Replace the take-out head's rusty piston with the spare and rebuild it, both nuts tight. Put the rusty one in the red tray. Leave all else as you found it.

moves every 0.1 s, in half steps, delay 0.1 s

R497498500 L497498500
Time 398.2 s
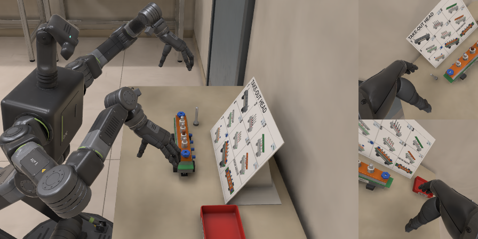C534 R490689477500600500599500484096t515488623i521606624m504606625r487607622l472604602e438659408 L501669594500600500401500516096t515512623i521394624m504394625r487393622l472396602e443665654

B495500501
B482499503
R493496498 B467497505
B459497506
L485490498 B462497506
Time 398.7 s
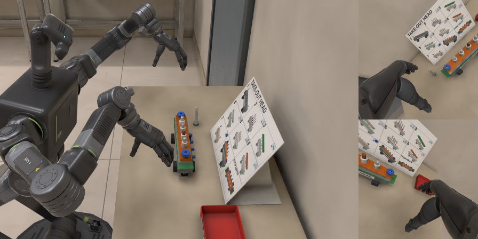C534 R478689479500600500599500485096t515488623i521606624m504606625r487607622l472604602e428659410 L488669597500600500401500515096t515512623i521394624m504394625r487393622l472396602e429665656

B473498504
hold
hold
hold
hold
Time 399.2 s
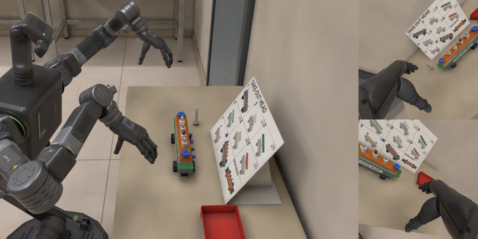C534 R473690481499600500599501486096t515488623i521606624m504606625r487607622l472604602e422660411 L483670598499600500401499514096t515512623i521394624m504394625r487393622l472396602e422665656

hold
hold
hold
L503500497
hold
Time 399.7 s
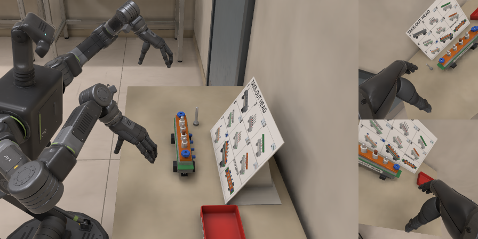C534 R472689481500600500599500486096t515488623i521606624m504606625r487607622l472604602e422659411 L481669598500600500401500514096t515512623i521394624m504394625r487393622l472396602e422665657

hold
hold
R522502513500496500500t500504501i500497501m500496500r500496500l500497502 L514514483500496500500t500497501i500503501m500504500r500504500l500503502
R548508525500492500500t500509501i500491501m500491500r500491500l500493504 L532534467500492500500t500491501i500509501m500509500r500510500l500507504
R564512531500490500500t500510501i500489501m500488500r500488500l500491504 L545546458500490500500t500488501i500511501m500512500r500512500l500509504
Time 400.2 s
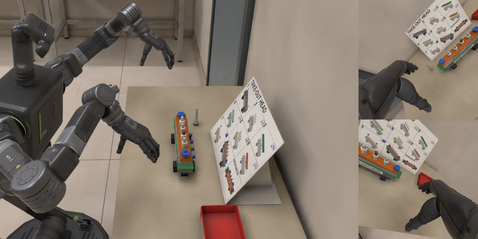C534 R476690483499600500599501488094t515492624i521601625m504602625r488602622l472601604e425660413 L484672595500600500401500512095t515508624i521399625m504398625r488398622l472399604e424665655

R567512532500492500500t500513500i500488500m500488500r500488500l501491504 L547546459500490500500t500488500i500512500m500512500r500512500l501509504
R566510533502492499500t500512500i500489500m500488500r500488500l501492503 L544544459502490499500t500489500i500511500m500512500r500512500l501508503
R563510533500490497500t500512500i500489500m500488500r500488500l500491502 L543544458502490499500t500488500i500511500m500512500r500512500l500509502
R563508533500490497500t500513500i500489500m500488500r500488500l500487501 L543544458500490497500t500487500i500511500m500512500r500512500l500513501
R563510533500490497500t500512500i500489500m500488500r500488500l500487500 L543544458499490498500t500488500i500511500m500512500r500512500l500513500
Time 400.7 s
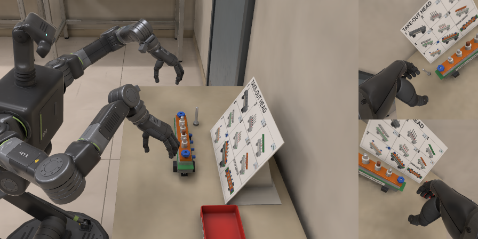C534 R493693492499600500600501496056t515511624i521582626m504582625r488582622l472584609e434662423 L496684585500600500400500503056t515489624i521418626m504418625r488418622l473415609e435666649

R564510531502492499500t500504500i500498500m500499500r500495500l500495500 L543544458499490498500t500499500i500503500m500503500r500505500l500505500
R563512530502492499500t501521496i500489498m500494499r500495500l500496500 L541544459500492500500t501487498i500507499m500503499r500505500l500504500e538506470
R558518529502490499500t500501500i500495500m500496500 L535546464502492499500t499500500i500503500m500502500r500502500e533506471
R551526528500490497500t500500501 L529548472502492499500t500497500i500504500m500504500r500503500e526510478
R536530519t501511498i500493499m500496499l500499500 L518544481t501487498i500508499m500504500r500501500l500501500
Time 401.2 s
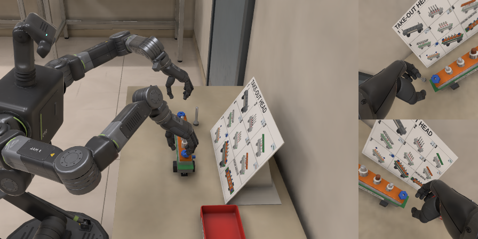C534 R509698500499600500600501505035t515522624i521572625m504573625r488574622l473576609e442665433 L507697576500600500400500495040t515481624i521426625m504425625r488426622l473424609e444668642

R520530511t500498500i500501500m500499500 L509536489499498498500t503467490i500518496m500509498
R508530503 L502534493t500497500i500502500m500502500
R503530500 L500532494t499514503i500492502m500498501
R499534498 L500534497i500489502
R499534498 L499530498
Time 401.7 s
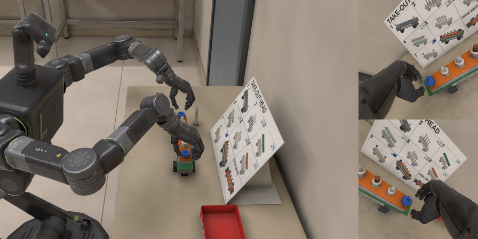C534 R512706501500600500600500505037t515521624i521573625m504572625r488574622l472576609e443669435 L508706575500600500400500495033t515476624i521428626m504428625r488427622l472424609e444672641

R499520498 L497520500
hold
hold
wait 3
R495496497 L496496495
hold
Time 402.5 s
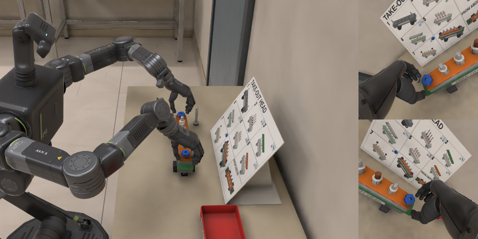C534 R513709501500600500600500505037t515521624i521573625m504572625r488574622l472576609e443670434 L508709575500600500400500494037t515479625i521427625m504427626r488427622l472424609e444673642

hold
hold
L497496500
hold
R487498498 L510496499
R468498496500498500500 L531498499
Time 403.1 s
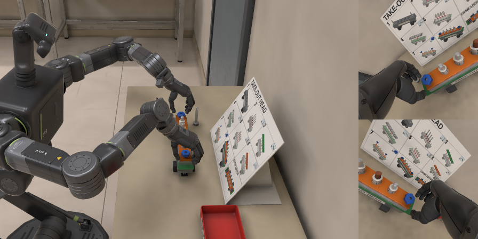C534 R512709501500600500600500505037t515521624i521573625m504572625r488574622l472576609e443670434 L509709575500600500400500494037t515479625i521427625m504427626r488427622l472424609e444673641

R465500512 L535498488500498500500
R483498539 L517498464
R496498565 L504498446
R494498582i501495499 L503498436t505498500e536488456
R511500565i502489499 L487496440t512493500e530488461
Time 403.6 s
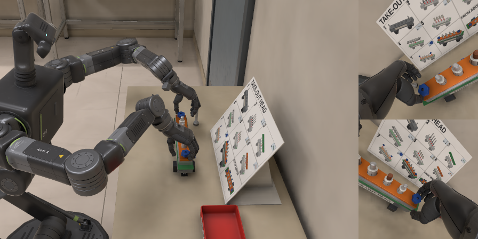C534 R509709511501600500600499505043t515521624i520576625m503581627r487574622l472576609e446669439 L513709567499600500400499494049t504492624i521427625m504427626r488427622l472424609e451673634

R549500529m502491498 L449494451t515485500
R562500489i501500500r501495499 L433496484t506490499
R535496458m500499500 L453496528t500498500
R507496444m500501500 L476498558t497501501
R505496432t495502500 L478500575m499505499r500508499
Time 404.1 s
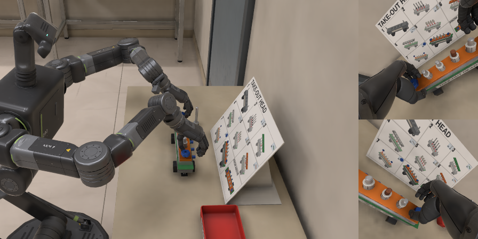C534 R517709510500600500600500507041t525517624i521573625m504572625r488573621l472576609e447670442 L505709566501600499400501494041t517478624i522425626m505418627r488424622l472424609e448672638

R485498437 L503500561m499511498
R445498452t489512499r500501500 L550500536i498513499m500507498r500501500
R429500495t494510499 L571498496501500502500i499511499m500501500
R459500535t499502500 L542498466i500502500m500499500r500499500e535494461
R489498563t501500500 L513498448i500499500e534488460
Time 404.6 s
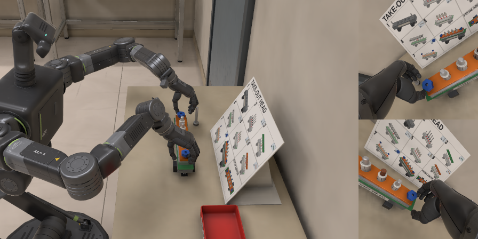C534 R508709503501600500600499505038t513522624i520577625m504573625r487574621l472576609e443670434 L513709572499600500400499494038t510482625i521430625m504428625r488427622l472424609e448673638

R493498583i501495500 L506496439t505497499m500499500
R511498565t501499500i501489500m500499500 L486496441t512492500
R549500529i500495500m501491499r500499500 L449496451t515484500i500499500
R562498489i500499500m500495500r501495500 L433496484
R535496458i500501500m500499500 L453496528t500498500
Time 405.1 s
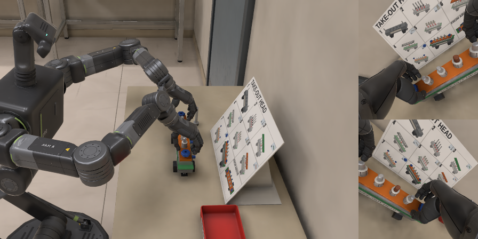C534 R516709513500600500600500506036t515521624i521571625m504572625r487574622l472576609e448669446 L507709561500600500400500494034t518477624i521427625m504427625r488423622l472424609e452672633

R510496444 L477496559t497502500
R506496434i500501500 L478498575r499508499
R485496437 L503498561m499511498
R444498451t486513499 L551500535i498513499m500506499r500501500e498498501
R428500494t493511499 L571500496i499510499m500501500
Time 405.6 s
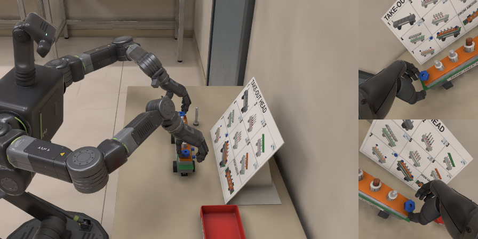C534 R513708502500600500600500506039t515519624i521573625m504573625r487573622l472576609e443670435 L508708575500600500400500494036t515479624i521426625m504429625r487427621l472424609e444673641

R459500535t499503500 L542498466i500502500m500499500
R490498565t502499500 L512496450i500499500
R493498583 L506496439
R510498563i501490499 L486496441t512492500
R549498529m501491498 L449496451t514484500
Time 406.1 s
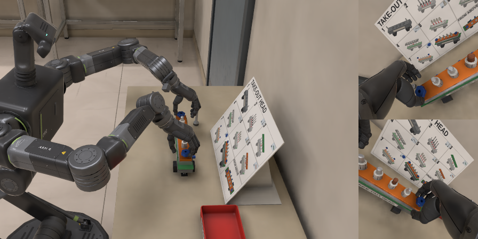C534 R509709514501600500600500506039t515521624i521573625m504576626r486577622l472576609e446669442 L513709564499600500400499494043t512486624i521428625m504428625r488427622l472424609e452672632

R560498490i500499500m500495499 L434496486
R534496460i500501500m500499500 L454496529t500498500e472496535
R510496444 L475498559t497502500
R506496434m500501500 L477500574r500508499
R485498437m500501500 L503500561m500510498r500503500
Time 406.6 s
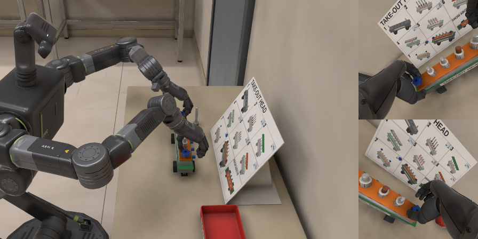C534 R517709507500600500600500506048t526510625i521573625m504572625r487573622l472576609e446669440 L504708570501600499400501494044t516478624i523416626m504423626r488427622l472424609e446672640

R444498454t489513499 L551500535i498513499m500506499r500501500
R429500495t493510499 L571498496i499509499m500501500r500499500
R459498535t499502500 L542498466i500502500
R489498563 L511498448t500500501i500499501m500499501e532492461
R493498583i501495500 L506498439
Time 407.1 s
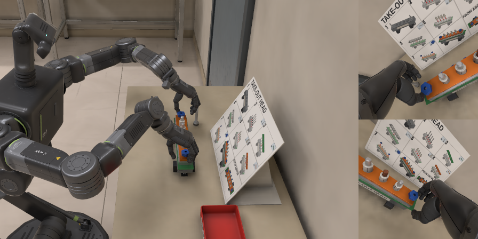C534 R509708506501600500600499505041t514522624i519582626m504574625r487573622l472576609e444669436 L513708570499600501400499494043t504486623i521428625m504428625r488427622l472424609e449673636

R511498565t501499500i502489499 L486496441t513492501i500499500m500499500
R549500529i501494500m502491499 L448498452t515484501
R562498489i500499500m501495499 L434496486
R537496460i500501500m500499500 L453496528t499498500
R508496445 L476498558t497502499
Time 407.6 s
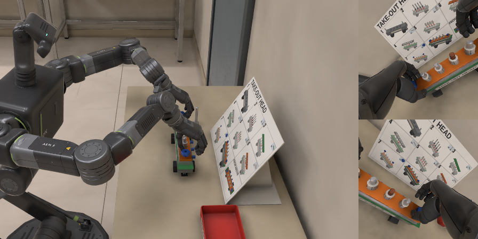C534 R517709512500600500600500506038t519519624i521572625m505572625r487573622l472576609e447669445 L505708563501600500400501494036t518477625i521427625m504422626r488420622l472424609e450672635

R505496432i500501500 L478500575m500505499r500508499
R485496437 L503500561m500511498
R445498452t489512499 L551500535t499501500i498513499m500506499r500501500e498498501
R429500495t493510499 L571498496i499509499m500501500r500499500e526492472
R459500535t499502500 L542498466i500502500m500499500
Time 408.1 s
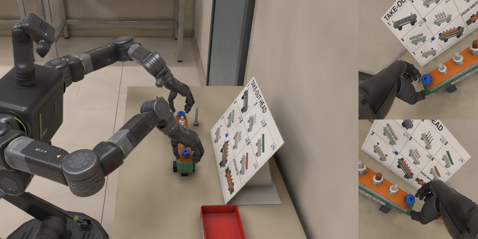C534 R509708502501600500600499506036t514521624i521573625m504572625r487573622l472576609e442669433 L512708574500600500400500494036t515479624i521428625m504429625r488427622l472424609e446673639

R489496563 L511498448i500499500
R492498582 L504496441t506496500
R511498565i502489499 L486496441t512492501
R549500529t501499500m501491498 L449496451t514484500
R562498491i500499500m500495499 L434498486
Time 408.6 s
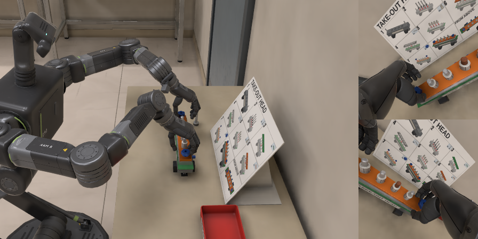C534 R512708514500600500600500506036t515521624i522571625m504573625r487574622l472576609e447668444 L510708562500600500400500494037t516480624i521428625m504427625r488426622l472424609e453672632

R535496461i500501500m500499500 L454496529t500499500
R508496445 L476498558t497502500
R505496432t495502500m500501500 L478500572r499508499e451500556
R497496439t490504500 L490500559m499510499
R477498459t489512499 L518500530i498512499m500506499r500501500
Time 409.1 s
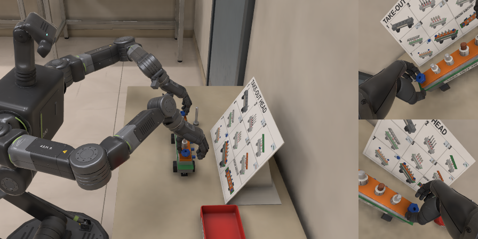C534 R517708504500600500600500506046t519512625i521572625m504573625r487573622l472576609e445669438 L503708573501600500400501494041t515479624i521419626m504427625r487427621l472424609e444672642

R467498486t491513498 L534500505i500512499m500501500r500499500
R476500497t498503499 L523500499i500504500m500499500
Rt500499500 Li500500501
Rt503498501 Li500498500
L497496500i500498500
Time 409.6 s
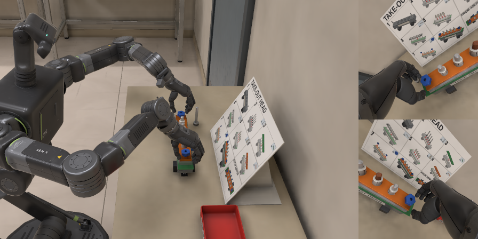C534 R513708502500600500600500506036t514521624i521572625m504573625r487573622l472576609e443669435 L508708574500600500400500494036t515479624i521428625m504427625r487427621l472424609e445673641

R493498498 L502496499
R476498494 L520496501
R459496496 L537496500
R470496521 L528498481
R488496550 L509498455
